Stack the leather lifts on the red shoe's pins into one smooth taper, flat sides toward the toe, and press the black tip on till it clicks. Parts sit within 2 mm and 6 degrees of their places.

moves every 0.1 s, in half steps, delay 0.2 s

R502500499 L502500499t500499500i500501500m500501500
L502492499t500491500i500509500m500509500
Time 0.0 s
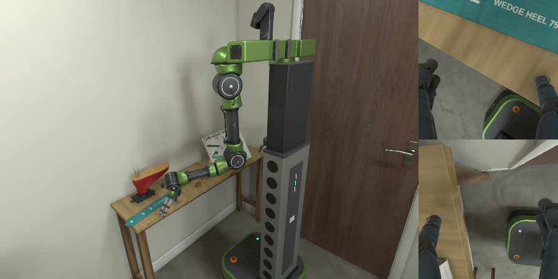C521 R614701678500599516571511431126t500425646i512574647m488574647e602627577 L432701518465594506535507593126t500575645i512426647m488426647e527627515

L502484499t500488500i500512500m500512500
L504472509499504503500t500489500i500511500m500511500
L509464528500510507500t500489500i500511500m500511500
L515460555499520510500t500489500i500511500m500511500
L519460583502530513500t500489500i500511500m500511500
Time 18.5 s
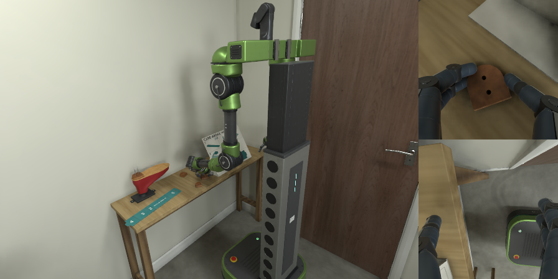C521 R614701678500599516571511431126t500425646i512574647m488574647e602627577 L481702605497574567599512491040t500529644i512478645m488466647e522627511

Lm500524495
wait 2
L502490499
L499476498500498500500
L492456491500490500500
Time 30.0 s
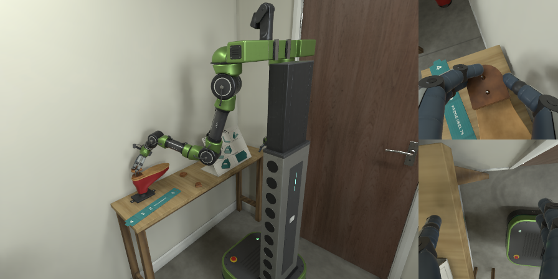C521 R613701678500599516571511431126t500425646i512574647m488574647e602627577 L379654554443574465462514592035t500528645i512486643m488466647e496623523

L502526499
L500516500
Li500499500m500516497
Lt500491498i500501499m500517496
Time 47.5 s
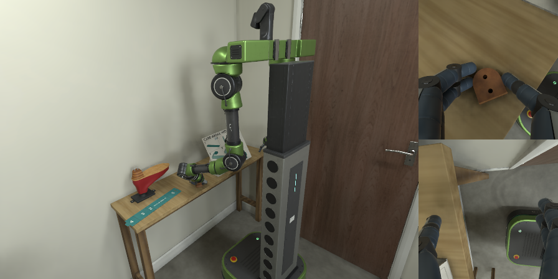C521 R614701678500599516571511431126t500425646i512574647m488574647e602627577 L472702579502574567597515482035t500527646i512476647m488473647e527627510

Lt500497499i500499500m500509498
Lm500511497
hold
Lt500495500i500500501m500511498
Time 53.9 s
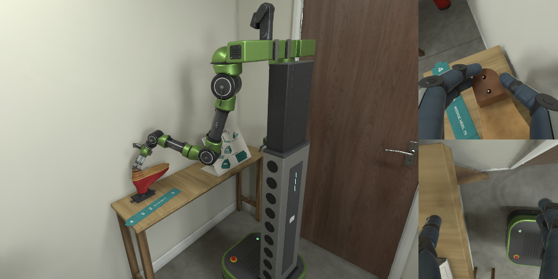C521 R613701678500599516571511431126t500425646i512574647m488574647e602627577 L379652554443574465465516592029t500524646i512483645m488472647e496623523

Li500501500
Lt500490497i500502499m500516496
Lt500488496i500504498m500517495
Lt500487495i500504498m500519494
R500496500t500508500i500492500m500492500 Lt500494498i500501500m500510498
R500488500t500512500i500488500m500488500 Lt500501500i500498501m500501500
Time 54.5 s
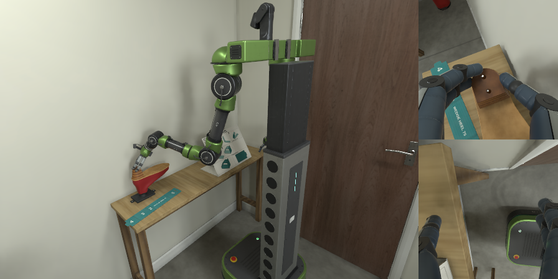C521 R613701678500599516571511431126t500425646i512574647m488574647e602627577 L379653554442574465465516592028t500523645i512485644m488472647e496623523

R496478501502498499500t500511500i500489500m500489500 L502498499t500502501i500495502m500499500
R489470502505496497500t500510499i500490499m500490499 L502496499t500503501i500494501m500498500
R482466505508492494500t500511500i500489500m500489500 L503492501t500504500i500494501m500497500
R476466507510490493500t500511500i500489500m500489500 L508486502t500509500i500488501m500493500
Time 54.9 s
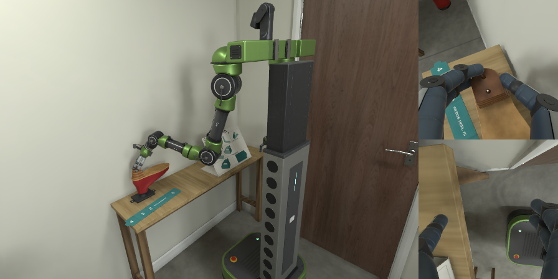C521 R613699678500599516571511431110t500436646i512563647m488563647e602627577 L379653554442574465465516592030t500525645i512485645m488471647e496623523

R472468509512490492500t500512500i500488500m500488500 L515472504t500515499i500480501m500487499
R471470510513490491500t500511500i500489500m500489500 L526456507t500513500m500491499
R471474510514488493500t500511500i500489500m500489500 L537440502t500508500i500488501m500496500
R469474511514488493500t500511500i500488500m500488500 L552430492i500494500
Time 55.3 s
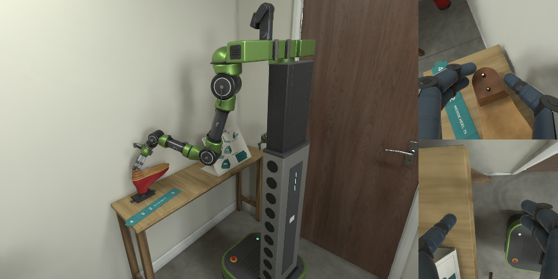C521 R609694680503598521575511435085t500449646i512550647m488550647e602626574 L380651554443574466465516592048t500533646i512473646m488464647e496624523

R470474513513488494500t500501500i500499500m500499500 L565430476m500501500
R470474513512488492500t500509499i500493499m500493499 L572438457
R470474513512488492500t500503500i500496500m500496500 L572450445
R471474514513488491500t500505500i500495500m500495500 L564462441
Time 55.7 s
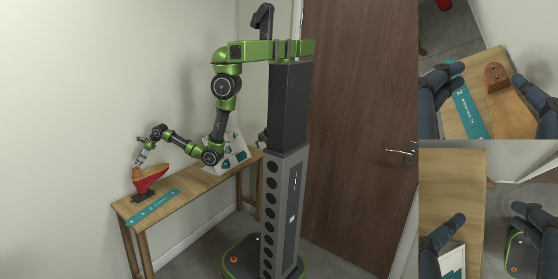C521 R604689682507596529580512441061t500460646i512538647m488538647e602626571 L388640553442574466465516592064t500541646i512461647m488460647e500625522

R474476515513488494500t500508499i500494500m500494500 L553474446
R480480513508490494500t500519495i500486497m500486497 L541482456
R487486509505494497500t500501500i500499500m500499500 L529490471
Rt500494501
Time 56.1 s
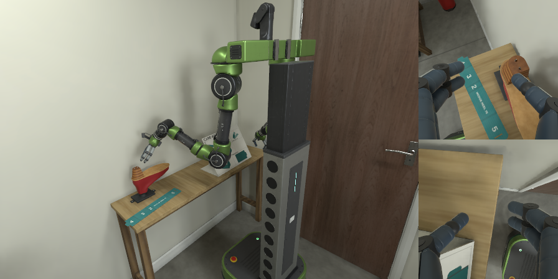C521 R599685685509593536584512448051t500466645i512534647m488534647e603626570 L399633544442574466465515593064t500541646i512460646m488460647e509626517

R498496501i500507501m500507501 L507498493
hold
hold
hold
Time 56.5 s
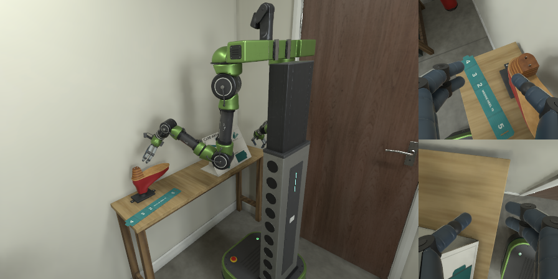C521 R597683686510592538586511450048t500467645i512532646m488532646e604626571 L402632540442574466465516592064t500541646i512460646m488460647e512627516

hold
hold
R503500498
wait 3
B500499501
R502498499 B499494507
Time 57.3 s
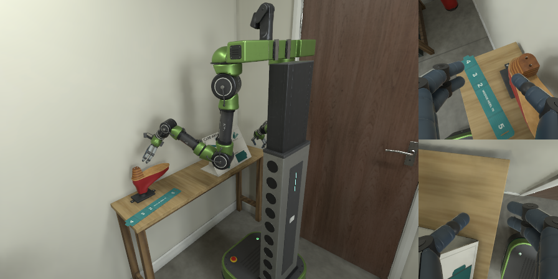C521 R598683686510592538586512450051t500466645i512533646m488533646e603626570 L402632540443574465465516592064t500541646i512460646m488460647e512627516

B498483518
B498470531
B498458543
B497448553
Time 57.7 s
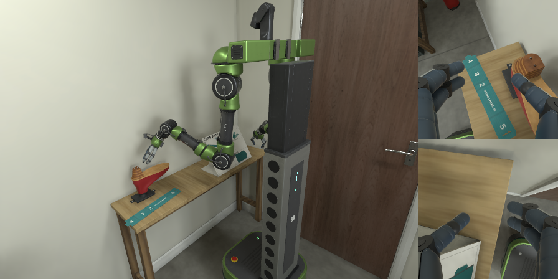C521 R596683688509592539587511452051t500466645i512533646m488533646e605626573 L403633537444575464463516591064t500541646i512460646m488460647e515627516

B497442561
B497438565
B497437566
B497438565
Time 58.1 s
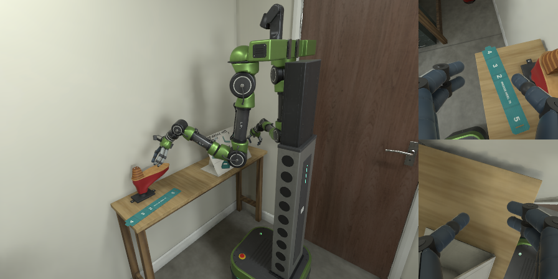C521 R589683703503592539593512466051t500466645i512533646m488533646e615626591 L423632525449574456449516585064t500541646i512460646m488460647e535627521

B498442562
B498448555
B498457545
B498468533
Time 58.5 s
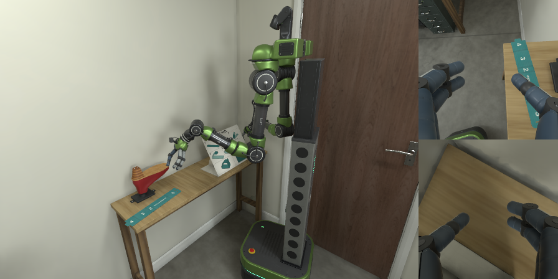C521 R577683720495592539598512485051t500466645i512533646m488533646e624626614 L448632513459574447434516573064t500541646i512460646m488460647e559627530

B498480521
hold
hold
hold
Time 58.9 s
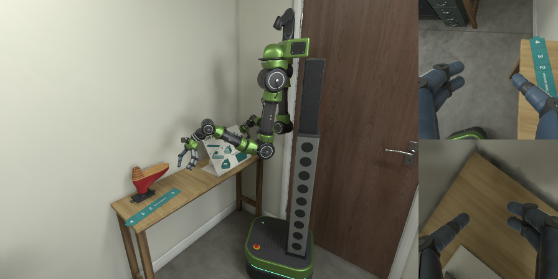C521 R568684729491592538599512495051t500466645i512533646m488533646e627626628 L462632509465574443427516566064t500541646i512460646m488460647e571627538

hold
hold
hold
hold
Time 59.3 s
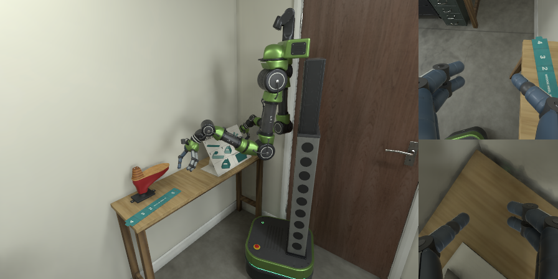C521 R568683727491592539599511496051t500466645i512533646m488533646e627626628 L462632507465574443426516566064t500541646i512460646m488460647e571627537

hold
hold
R500498500502498499500
R491504508511486498500
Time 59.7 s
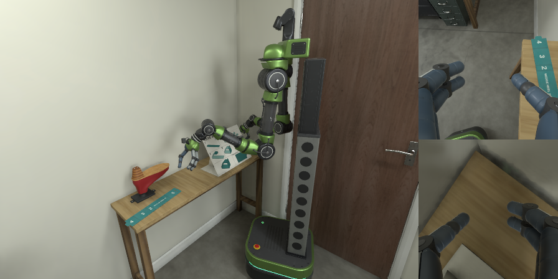C521 R568683728491592538599512496051t500466645i512533646m488533646e627626628 L462632508465574443426516566064t500541646i512460646m488460647e571627538

R483510518520472494500
R469516523529454490500
R458518523533440488500
R450520514532430486500
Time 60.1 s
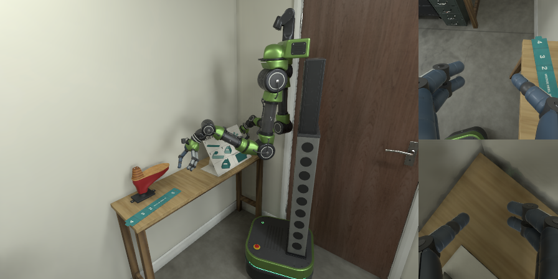C521 R567684729490590542599510503051t500466645i512533646m488533646e626626629 L462632508465574443426516566064t500541646i512460646m488460647e571627538

R445522503529424486500
R443520490523420487500
R444520477517418489500
R446518466511416491500
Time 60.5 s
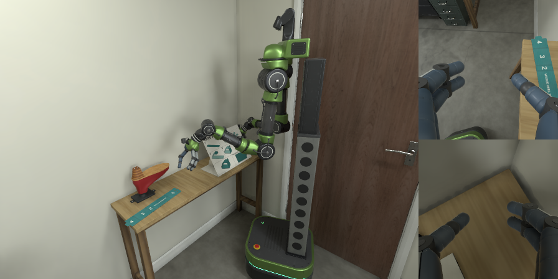C521 R559687733479583552591497541051t500466645i512533646m488533646e624627634 L462632508465574443426516566064t500541646i512460646m488460647e571627538

R449516459506416491500
R456514455503416493500
R461510452499416496500
R464506449497416499500
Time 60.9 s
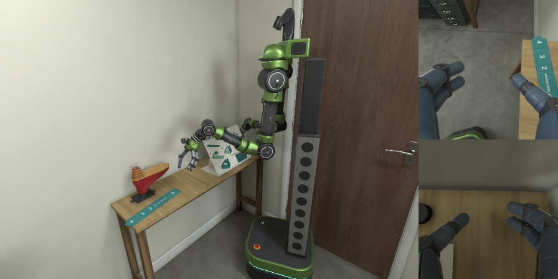C521 R548691728460580544561487578051t500466645i512533646m488533646e620627642 L462632508465574443426516566064t500541646i512460646m488460647e571627538

R467502450497418502500
R468498452497416507500
R468494456496416512500
R466490463498424518500
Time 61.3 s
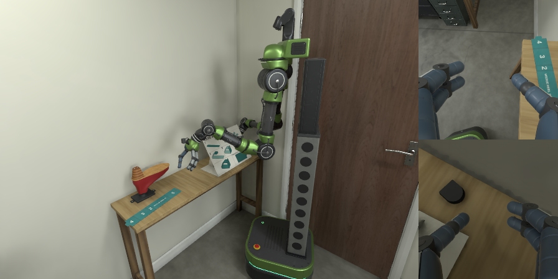C521 R541692719445581521516486598051t500466645i512533646m488533646e615626651 L462632508465574443426516566064t500541646i512460646m488460647e571627538

R468488471499436520500
R471488478501450519500
R478490486501464516500
R487494492501478512500
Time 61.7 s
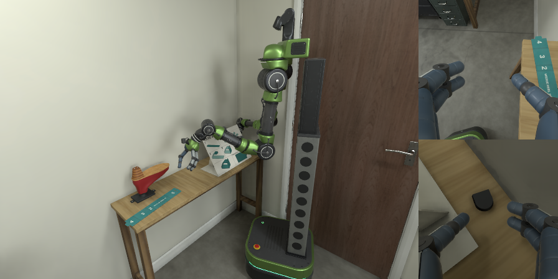C521 R535691712435576493473486595051t500466645i512533646m488533646e609624661 L462632508465574443426516566064t500541646i512460646m488460647e571627538

hold
hold
hold
hold
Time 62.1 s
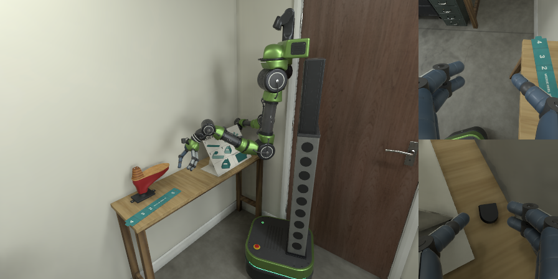C521 R531690710431570482459483589051t500466645i512533646m488533646e606622666 L462632508465574443426516566064t500541646i512460646m488460647e571627538

R482520495502498499500
R467540491502496499500
R463552488
R473550492
R484542494
